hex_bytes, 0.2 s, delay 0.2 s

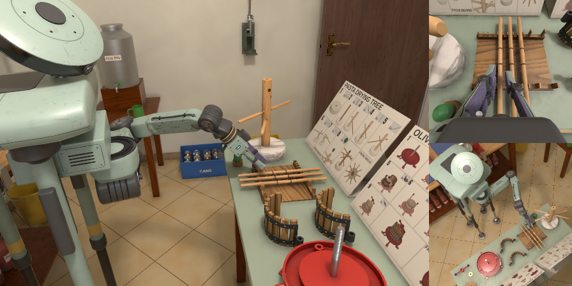R 130 576 973, 67 74 5, 8 0 -100, 18. Base. Camera 648, -2 45 89, 100 5 0

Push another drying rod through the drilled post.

7E38018B7800800800D9B800800800
